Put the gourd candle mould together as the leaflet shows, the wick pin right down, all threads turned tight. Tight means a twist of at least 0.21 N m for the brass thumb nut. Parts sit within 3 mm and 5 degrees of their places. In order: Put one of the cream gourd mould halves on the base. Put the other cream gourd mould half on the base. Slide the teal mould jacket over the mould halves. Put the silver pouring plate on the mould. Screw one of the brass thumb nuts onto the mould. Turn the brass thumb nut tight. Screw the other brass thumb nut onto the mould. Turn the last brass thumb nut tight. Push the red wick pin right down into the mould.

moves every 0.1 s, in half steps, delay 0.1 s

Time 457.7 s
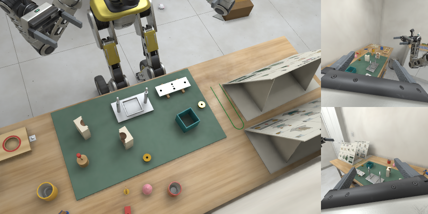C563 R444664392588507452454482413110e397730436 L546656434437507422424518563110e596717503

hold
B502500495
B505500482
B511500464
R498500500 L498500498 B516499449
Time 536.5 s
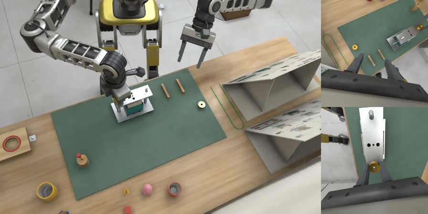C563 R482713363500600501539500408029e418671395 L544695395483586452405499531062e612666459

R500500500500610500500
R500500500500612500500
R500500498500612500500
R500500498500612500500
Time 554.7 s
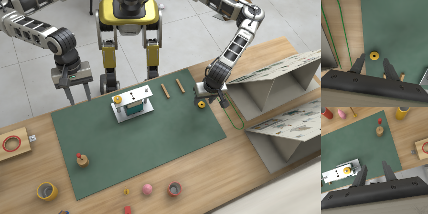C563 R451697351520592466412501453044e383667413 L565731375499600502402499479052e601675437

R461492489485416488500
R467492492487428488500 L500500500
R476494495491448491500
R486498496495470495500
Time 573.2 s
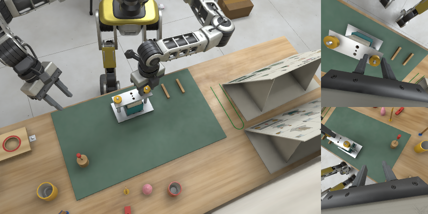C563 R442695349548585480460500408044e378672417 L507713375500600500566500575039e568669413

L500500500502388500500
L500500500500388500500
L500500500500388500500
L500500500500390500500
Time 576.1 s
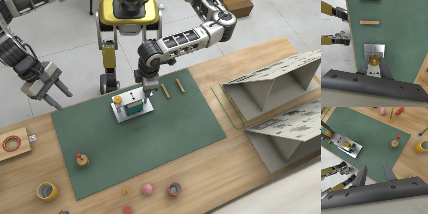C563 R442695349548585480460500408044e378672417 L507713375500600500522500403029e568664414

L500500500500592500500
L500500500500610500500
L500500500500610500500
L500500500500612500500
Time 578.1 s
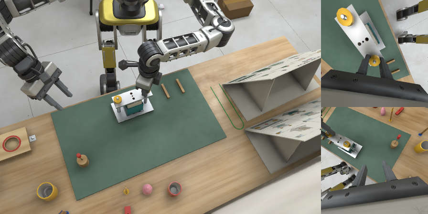C563 R442695349548585480460500408044e378672417 L507713375500600500551500586029e567670413

L500500500500612500500
L500500500500612500500
L500500500500612500500
L500500500500610500500
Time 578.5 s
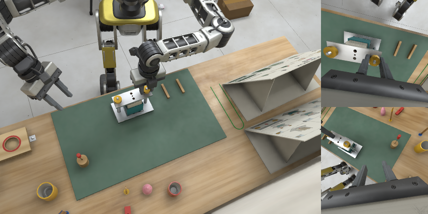C563 R442695349548585480460500408044e378672417 L507713375500600500598500521029e567671413

L500500500500610500500
L500500500500612500500
L500500500500604500500
L500500500500566500500
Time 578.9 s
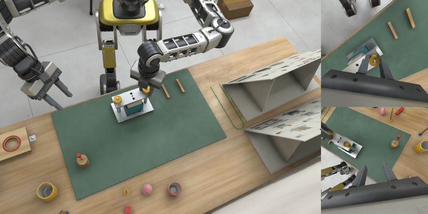C563 R442695349548585480460500408044e378672417 L507713375500600500583500444029e567671413

L500500500500526500500
hold
hold
L500500500500498500510
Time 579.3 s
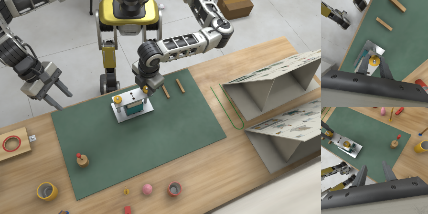C563 R442695349548585480460500408044e378672417 L507713375500600500569500428029e567671413

hold
hold
hold
L500500500500494500500
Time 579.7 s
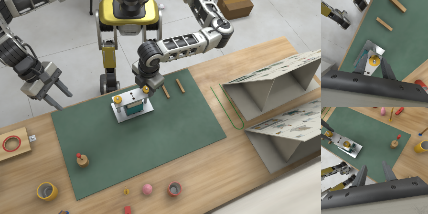C563 R442695349548585480460500408044e378672417 L507713375500600500570500429039e567671413

L500500500500456500500
L500500500500414500500
L500500500500392500500
L500500500500388500500
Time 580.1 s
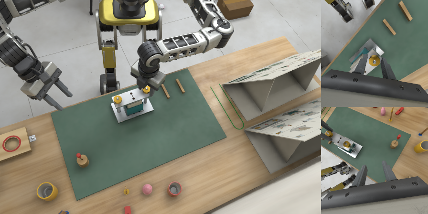C563 R442695349548585480460500408044e378672417 L507713375500600500593500463039e567671413

L500500500500388500500
L500500500500388500500
L500500500500390500500e504492502
L500500500500390500500
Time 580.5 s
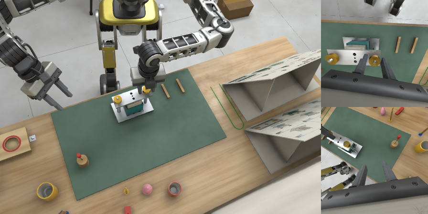C563 R442695349548585480460500408044e378672417 L507713375500600500590500543039e567670413

L500498500500388500500
L500500500500388500500
L500500500500388500500
L500500500500388502500
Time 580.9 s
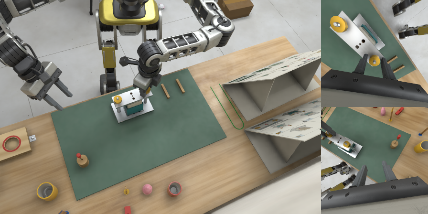C563 R442695349548585480460500408044e378672417 L507713375500600500530500595039e567669413

L500500500500388502500
L500500500500390500500
L500500500500390500500
L500500500500388500500
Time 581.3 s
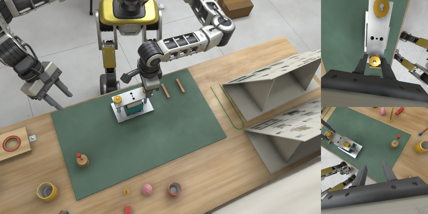C563 R442695349548585480460500408044e378672417 L507713375500600500451500587039e568669413

L500500500500388500500
L500500500500388500500
L500500500500390500500
L500500500500390500500
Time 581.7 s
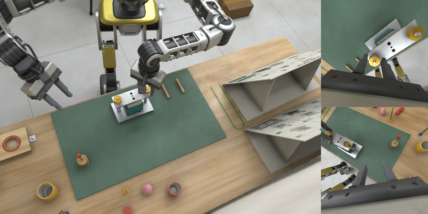C563 R442695349548585480460500408044e378672417 L507713375500600500403500523039e568668413

L500500500500388500500e500486502
L500500500502388500500
L500500500500388500500
L500500500500388500500
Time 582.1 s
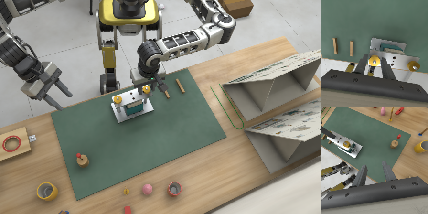C563 R442695349548585480460500408044e378672417 L507713375500600500416500445039e568666413

L500500500500390500500
L500500500500390502500
L500500500500388500500
L500500500500396500500
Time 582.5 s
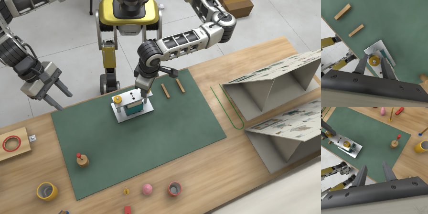C563 R442695349548585480460500408044e378672417 L507713375500600500483500401039e568665414

L498500500500434500500
L500500500
L500500500500496500500
L500500500500500500462
